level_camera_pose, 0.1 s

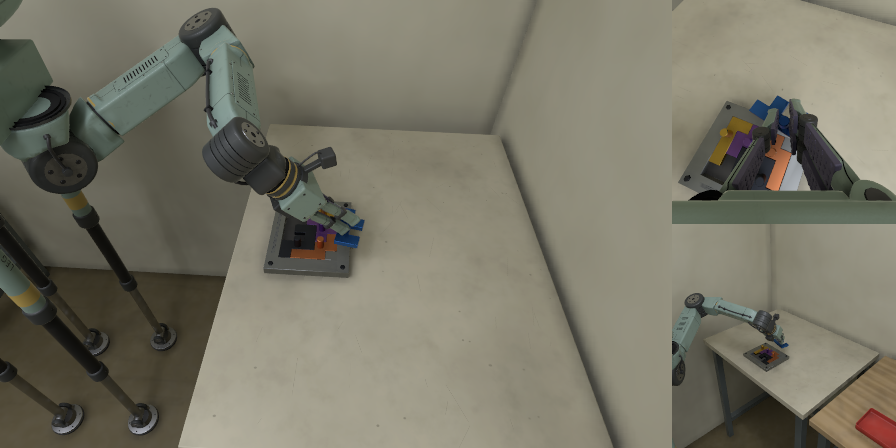R 25 539 515, 63 75 20, 31 -1 -95, 13. Camera 643, 2 73 68, 100 -2 0
R506635379563575520531499405013

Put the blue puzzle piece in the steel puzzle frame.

R493635385560575526540500408000
